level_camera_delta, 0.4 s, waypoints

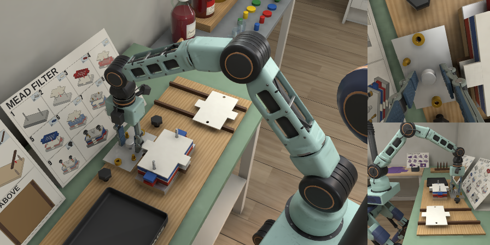R -161 977 840, 0 100 -1, 89 0 -46, 48. Base. Camera 1824, 0 73 69, 100 -1 0

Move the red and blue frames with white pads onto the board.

R507423498
